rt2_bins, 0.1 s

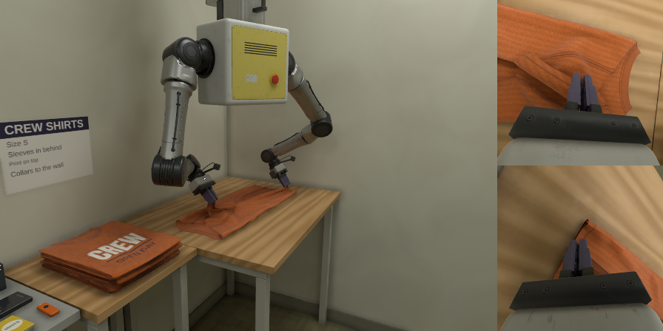R 176 -451 826, -54 -20 -82, -79 46 41, 3. L 103 78 869, -62 -22 -75, -33 94 0, 5. Base. Camera -979 863 1302, 72 -66 -21, -67 -74 1

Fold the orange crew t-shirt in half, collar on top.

0 129 128 126 127 131 128 243 130 128 121 128 131 129 243 128 128 128
